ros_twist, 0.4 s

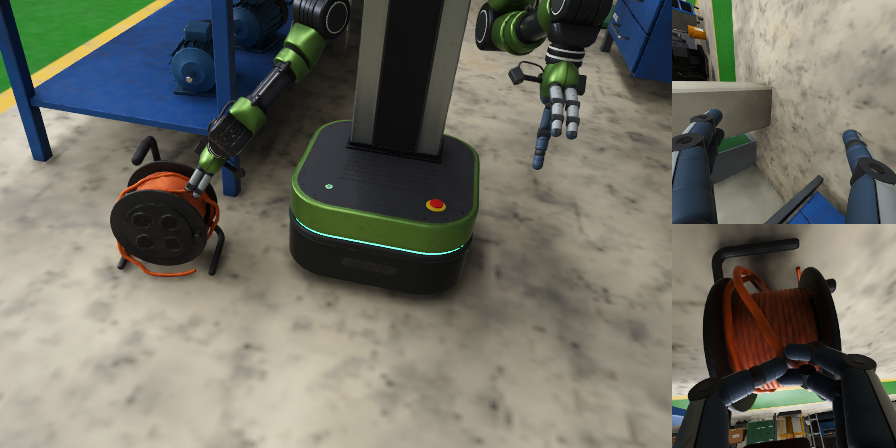R 241 -461 237, 15 -49 -86, 98 19 6, 0, tips 0 -6 127, 12 9 134, -12 -1 126. L 428 280 604, 77 0 -64, -64 0 -77, 126, tips 0 75 145, 12 -74 147, -12 -74 147. Camera 1296 75 1042, -78 -13 -61, -21 98 7

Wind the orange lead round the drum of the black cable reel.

right_twist: {linear: {x: -0.005, y: 0.026, z: -0.049}, angular: {x: -0.11, y: -0.03, z: 0.00}}
right_gripper: {position: 0.000}
right_thumb: {thumb_x: 0.000, thumb_y: 0.000, thumb_z: 0.000}
right_index: {index_x: 0.000, index_y: 0.000, index_z: 0.000}
right_middle: {middle_x: 0.000, middle_y: 0.000, middle_z: 0.000}
left_twist: {linear: {x: 0.000, y: 0.001, z: 0.000}, angular: {x: 0.00, y: 0.00, z: 0.00}}
left_gripper: {position: 0.126}
left_thumb: {thumb_x: 0.000, thumb_y: 0.000, thumb_z: 0.000}
left_index: {index_x: 0.000, index_y: 0.000, index_z: 0.000}
left_middle: {middle_x: 0.000, middle_y: 0.000, middle_z: 0.000}
